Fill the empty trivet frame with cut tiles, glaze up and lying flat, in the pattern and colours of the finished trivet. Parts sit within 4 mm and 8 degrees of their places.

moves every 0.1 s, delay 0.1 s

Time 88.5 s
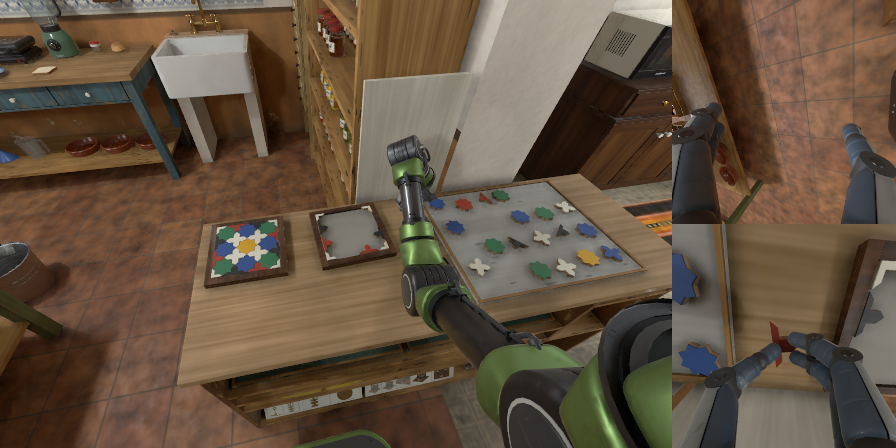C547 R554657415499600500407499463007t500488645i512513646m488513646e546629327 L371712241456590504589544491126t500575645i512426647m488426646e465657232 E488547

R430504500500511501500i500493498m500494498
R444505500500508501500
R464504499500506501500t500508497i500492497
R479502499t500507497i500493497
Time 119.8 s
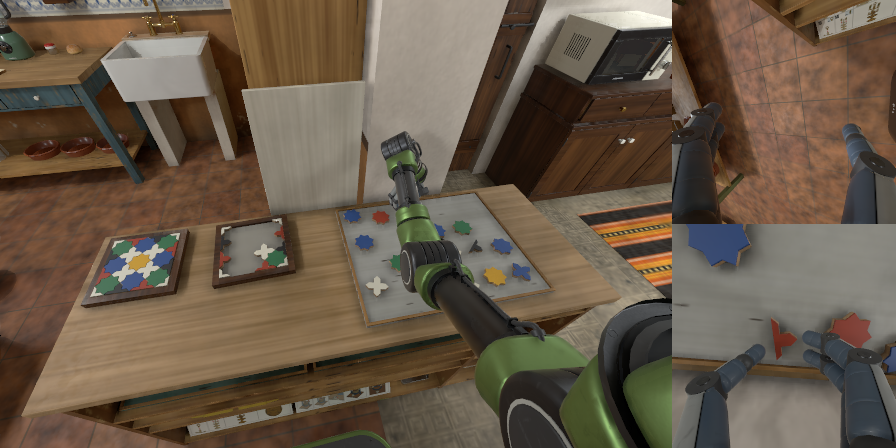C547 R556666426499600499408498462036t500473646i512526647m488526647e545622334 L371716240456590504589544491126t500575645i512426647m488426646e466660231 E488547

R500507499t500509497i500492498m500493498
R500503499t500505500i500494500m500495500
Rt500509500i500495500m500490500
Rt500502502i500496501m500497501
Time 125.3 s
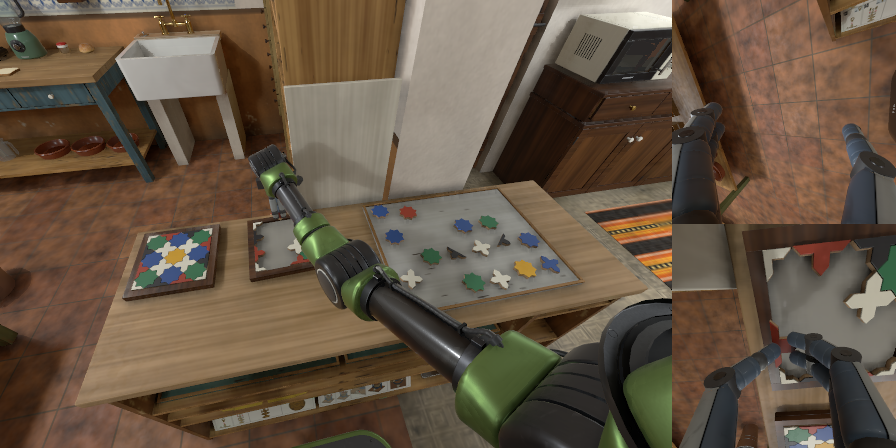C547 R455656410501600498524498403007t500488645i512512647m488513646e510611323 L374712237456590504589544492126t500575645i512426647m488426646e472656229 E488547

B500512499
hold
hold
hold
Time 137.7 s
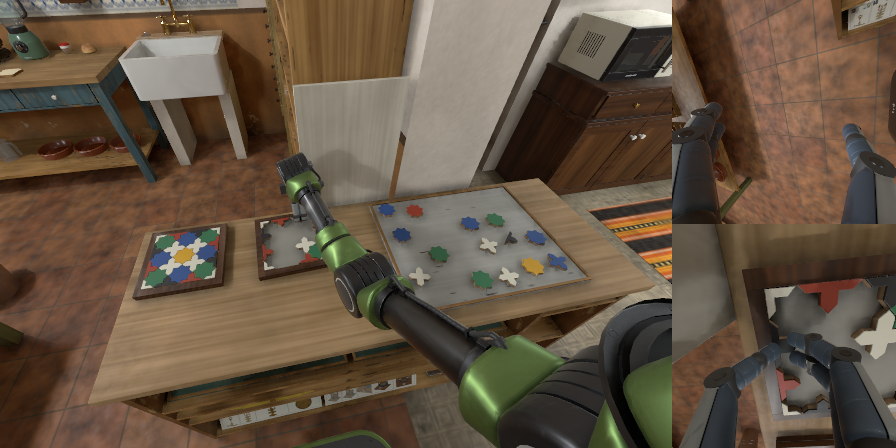C548 R467663411501600499524499403007t500488645i512512647m488513646e512618319 L370710235456590504589544491126t500575645i512426647m488426646e465655226 E488547

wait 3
Rt500505498i500495498m500497499
Rt500499500i500500499m500501500
Rt500496501i500503500m500503501
Rt500496501i500504500
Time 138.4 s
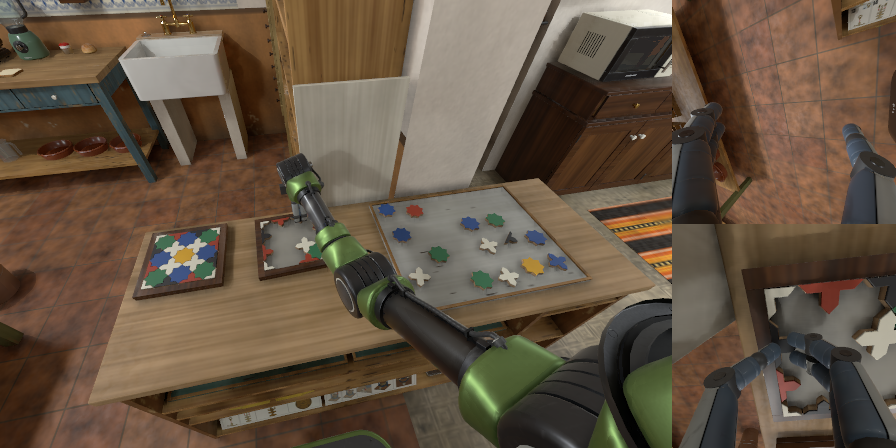C548 R467663411501600499524499403008t500487645i512512647m488513646e512618319 L370710235456590504589544491126t500575645i512426647m488426646e465655226 E488547

hold
Rm500501500
R501497499
R501495499t500496500i500504500m500504500
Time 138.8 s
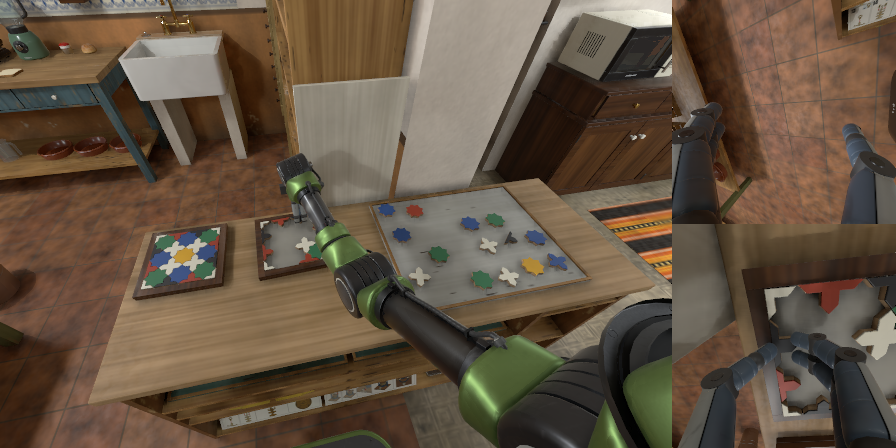C548 R467663411501600499524499403014t500484646i512516647m488515647e512618319 L370710235456590504589544491126t500575645i512426647m488426646e465655226 E488547

R503491498500501500500t500495500
R509489497500503500500t500496500m500504500
R522487495500508500500
R538486493500514500500
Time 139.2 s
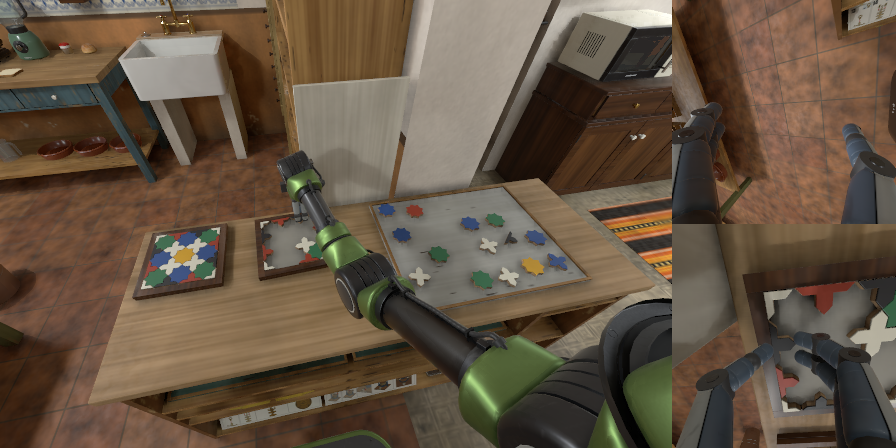C548 R469660411501600499522499402023t500479646i512519647m488519647e513618319 L370710235456590504589544491126t500575645i512426647m488426646e465655226 E488547

R559488490500523500500
R577491489500530500500
R591495488500536500500
R598498487500539500500
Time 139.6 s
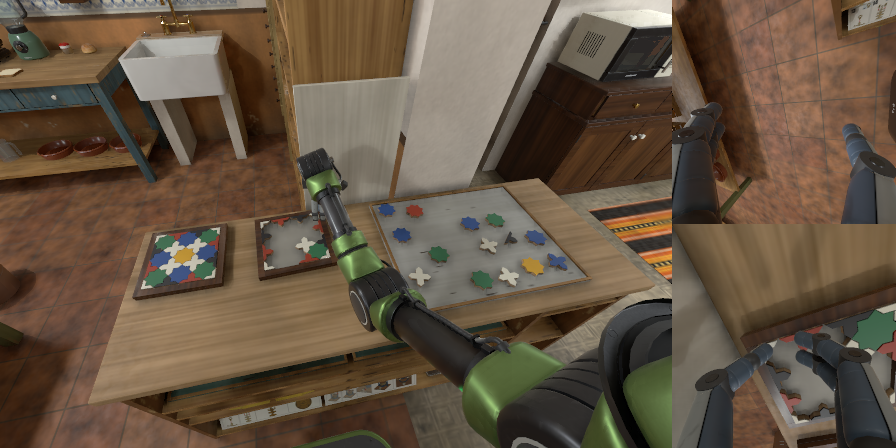C548 R488657408500600499496499400023t500479646i512520647m488520647e519625316 L370710235456590504589544491126t500575645i512426647m488426646e465655226 E488547

R601499487500541500500
R601499486499542500500
R601499487499543500500
R601499487499543499500
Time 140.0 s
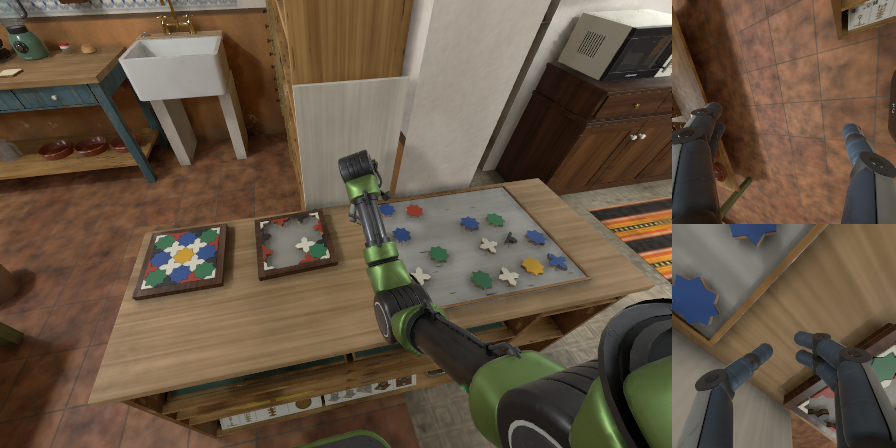C548 R521656404498600499451499413023t500479646i512520647m488520647e532634312 L370710235456590504589544491126t500575645i512426647m488426646e465655226 E488547

R602500486499544499500
R602500486500544499500
R602500486500545499500
R602500486500545499500
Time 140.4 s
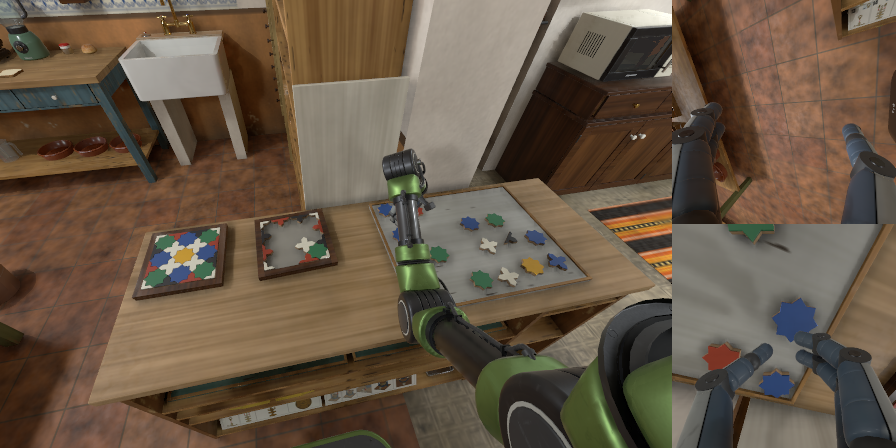C548 R554656400498600500415498447023t500479646i512520647m488520647e544636312 L370710235456590504589544491126t500575645i512426647m488426646e465655226 E488547

R602499486499544500500
R602499486499544500500
R601499486499544500500
R600499486500544499500
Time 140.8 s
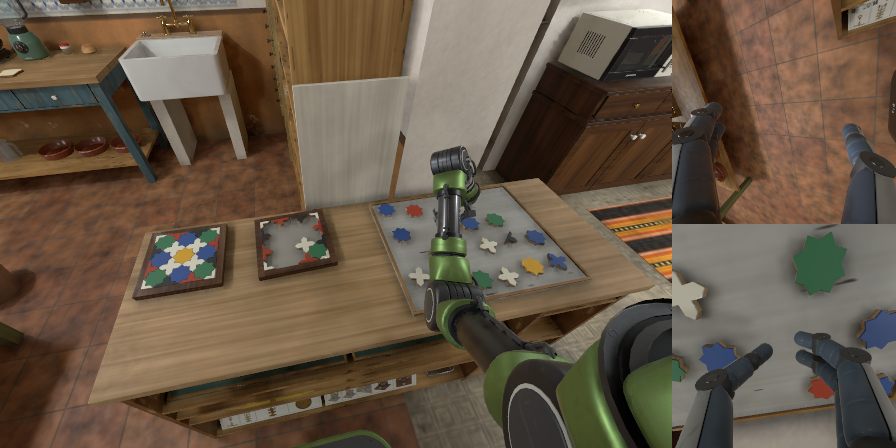C548 R588657396497600500400497495023t500479646i512520647m488520647e557633315 L370710235456590504589544491126t500575645i512426647m488426646e465655226 E488547

R598500486500542499500
R593500486500539499500
R580501487500533499500
R563501489500526499500
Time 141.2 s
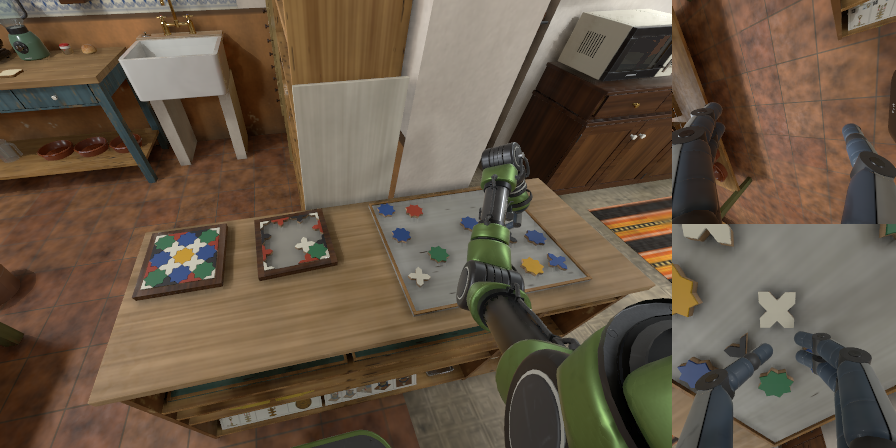C548 R620657392498600501409497542023t500479646i512520647m488520647e573624320 L370710235456590504589544491126t500575645i512426647m488426646e464655226 E488547

R542501493500518499500
R524500495
R510499498500505499500
R503499498
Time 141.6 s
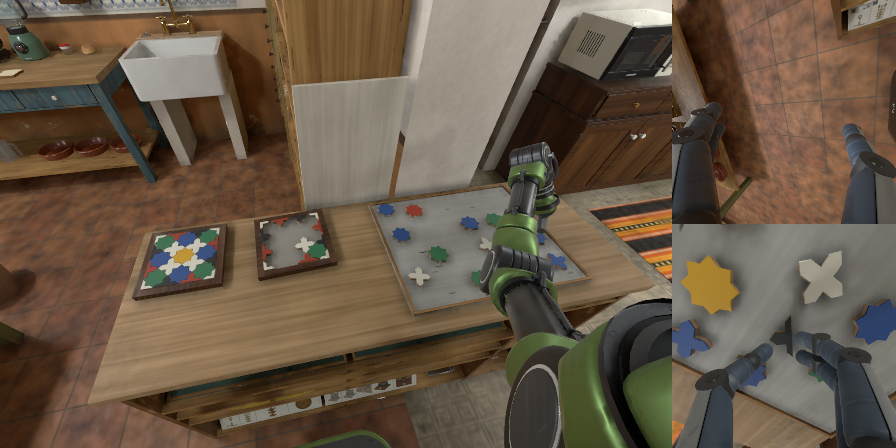C547 R637659389498600501419498559023t500479646i512520647m488520647e585616322 L372711236456590504589544491126t500575645i512426647m488426646e467656226 E488547

hold
R500499499500500500500
hold
hold
hold
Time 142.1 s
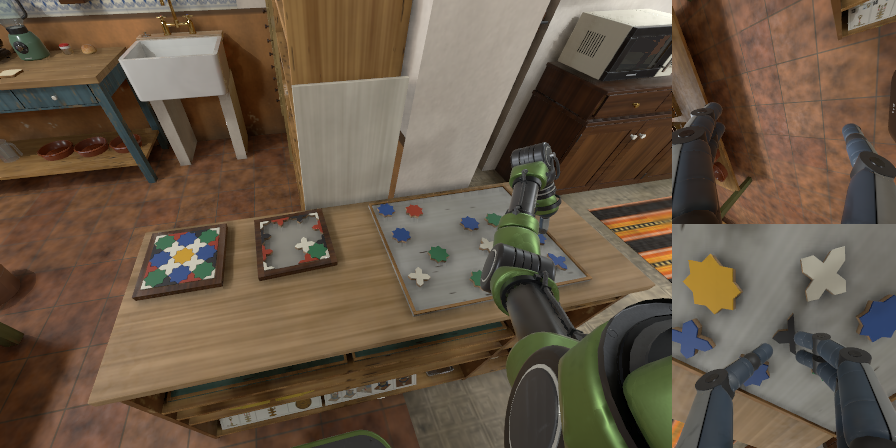C548 R635658390499600501420498560023t500479646i512520647m488520647e583614323 L370710235456590504589544491126t500575645i512426647m488426646e464655226 E488547

hold
hold
R498499499
R497498499
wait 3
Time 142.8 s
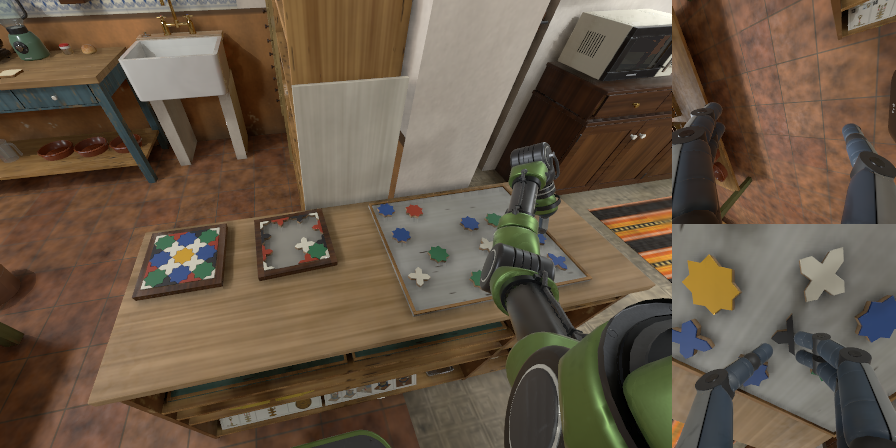C548 R634658390499600501420498560023t500479646i512520647m488520647e583615323 L370710235456590504589544491126t500575645i512426647m488426646e464655226 E488547

hold
R499507499
R500514499
R500517499
R500513499
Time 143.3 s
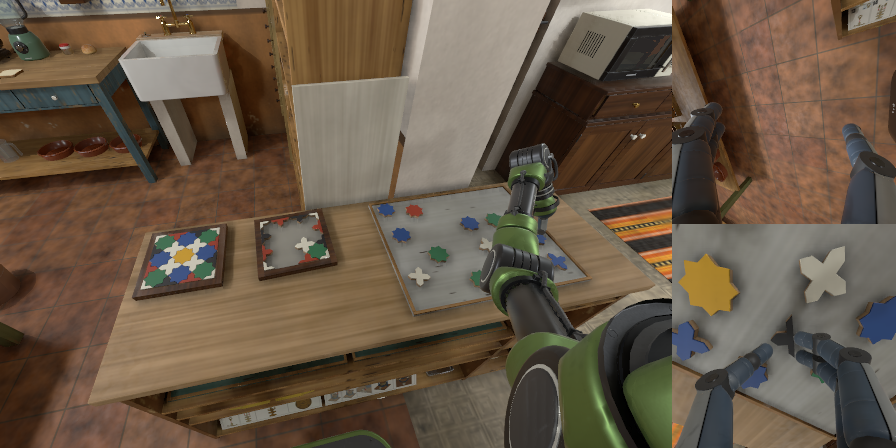C548 R634660390499600501420498560023t500479646i512520647m488520647e583615323 L370710235456590504589544491126t500575645i512426647m488426646e464655226 E488547

R500507499
R499503499t500505500i500496500m500495500
Ri500495500
Rt500505500i500495500m500495500
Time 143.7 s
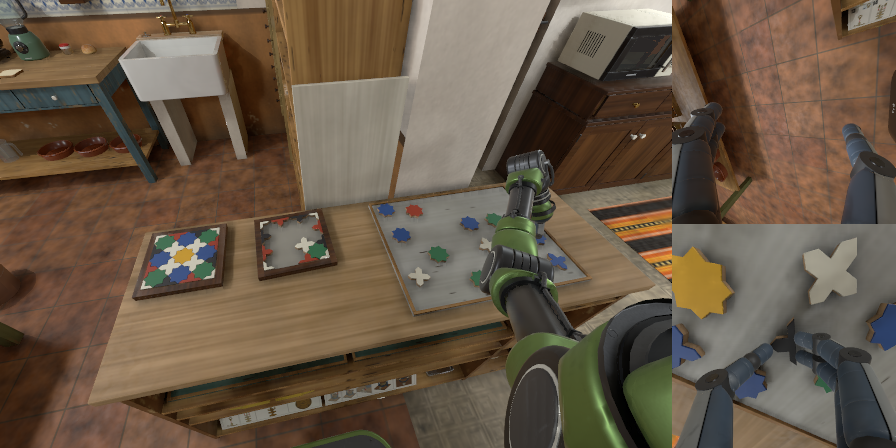C548 R634664390499600501420498560022t500480646i512519647m488519647e583615322 L370710235456590504589544491126t500575645i512426647m488426646e464655226 E488547

Rt500506498i500495499m500495499
Rt500512495i500491497m500491497
Rt500512495i500490496m500490496
R500499498t500510496i500492497m500492497
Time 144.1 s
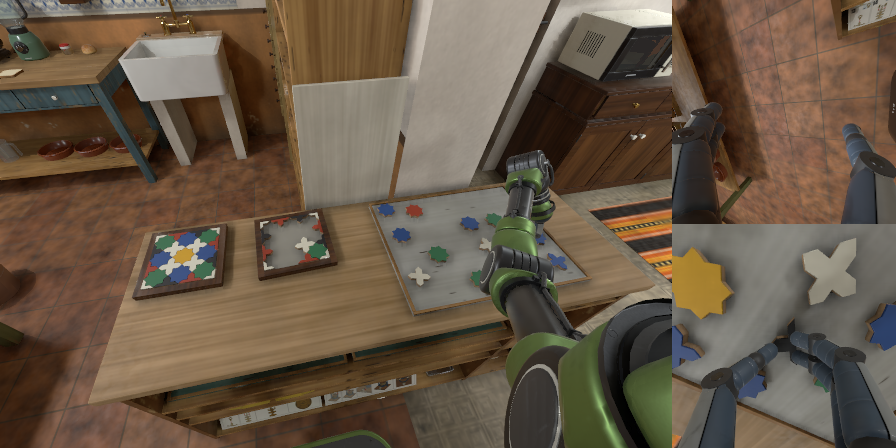C548 R634663390499600501420498560014t500484645i512515647m488515647e583615322 L370710235456590504589544491126t500575645i512426647m488426646e464655226 E488547

R500492498t500509496i500493497m500493497
R499484498t500508497
R496478499500499500500i500494498m500494498
R490478498500497500500
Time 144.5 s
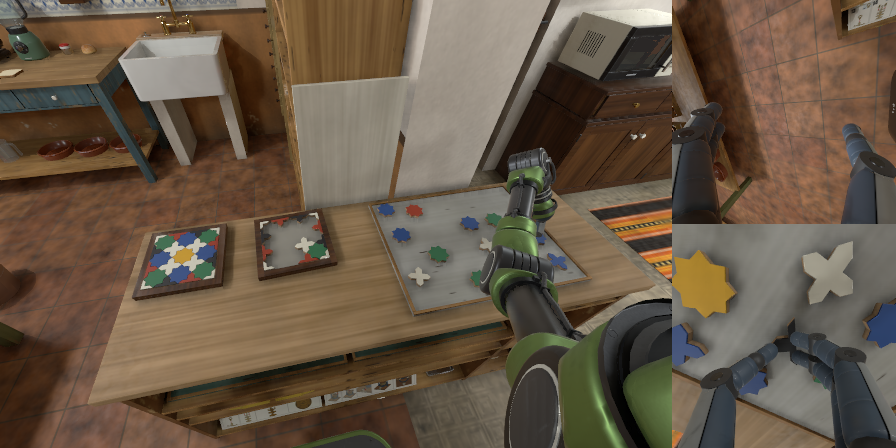C548 R634661390499600501420498560014t500484645i512516647m488516647e583615322 L370710235456590504589544491126t500575645i512426647m488426646e464655226 E488547

R476483496500492500500
R461488494500486500500
R441493491500479500500
R426496490500473500500
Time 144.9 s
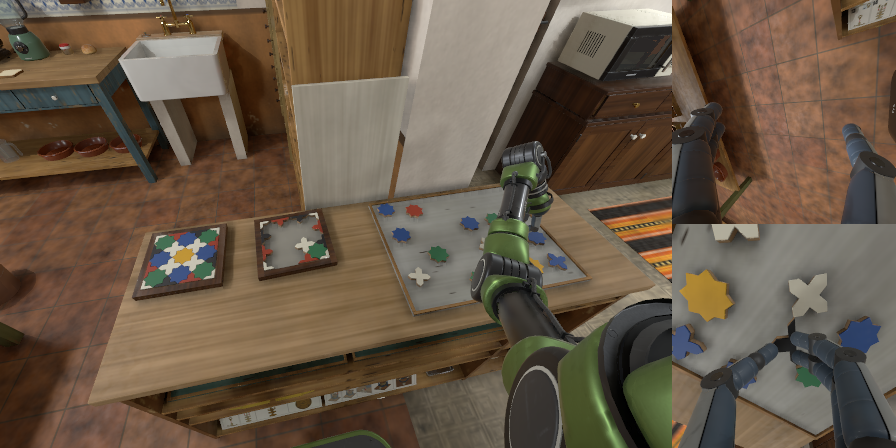C548 R626656389499600501414498551014t500485645i512516647m488516647e579619321 L370710235456590504589544491126t500575645i512426647m488426646e464655226 E488547

R414498488500469500500
R409499487500466500500
R407499486500464500500
R406499486499463501500
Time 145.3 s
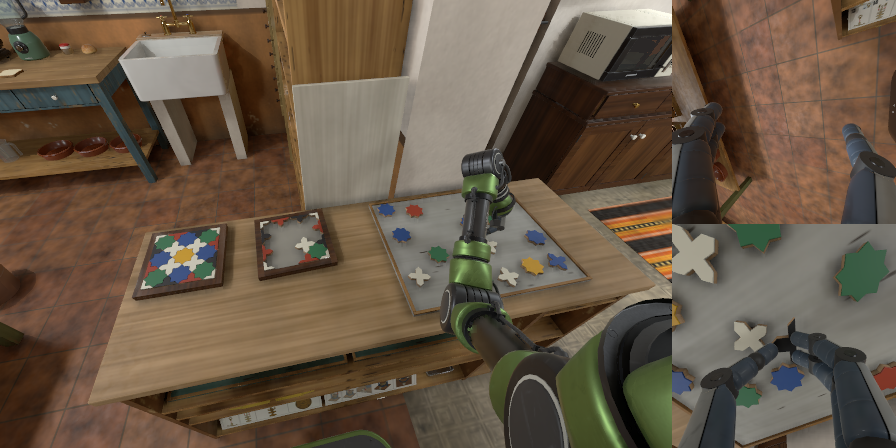C548 R598655385499600501402499518014t500485645i512516647m488516647e565633313 L370710235456590504589544491126t500575645i512426647m488426646e464655226 E488547

R406499486499462501500
R406500487499461501500
R406500487500460500500
R406500487500460500500
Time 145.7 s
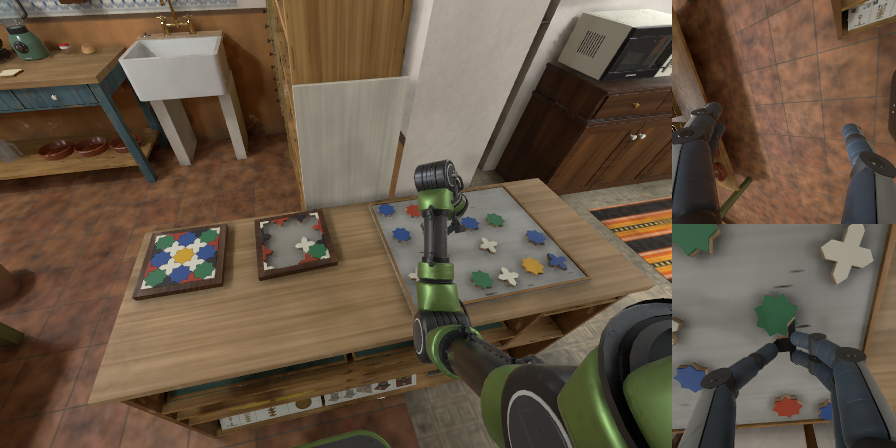C548 R567655381499600500403499474014t500485645i512516647m488516647e551642304 L370710235456590504589544491126t500575645i512426647m488426646e465655226 E488547

R406499487500460501500
R407499487500459501500
R407499487500459501500
R407500487500459501500
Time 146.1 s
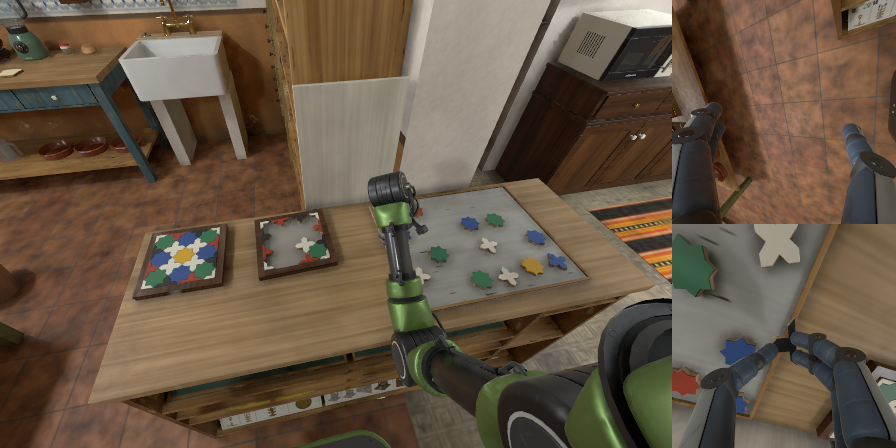C548 R536655377499600499425499433014t500485645i512516647m488516647e540646296 L370710235456590504589544491126t500575645i512426647m488426646e465655226 E488547

R406499487500459501500
R406499487500460501500
R406499487500460501500
R407500488500461501500
